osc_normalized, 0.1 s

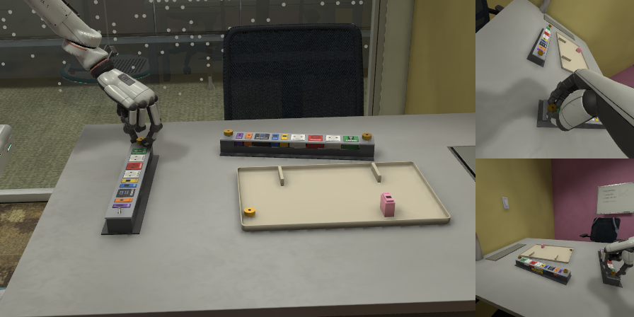R 524 135 66, 0 0 -100, 89 -46 0, 17, tips 21 47 176, 33 85 178, 9 86 177, -14 58 84, -30 58 76. Base. Camera 624 -1525 741, 9 91 -41, 99 -11 -2

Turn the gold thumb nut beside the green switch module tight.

[0.000, 0.000, 0.000, 0.000, -0.001, -0.229, 0.98, 0.006, 0.010, -0.003, 0.000, 0.000, 0.000, 0.000, 0.000, 0.000, -0.003, 0.002, -0.010, -0.001, 0.003, -0.008, 0.000, 0.000, 0.000]
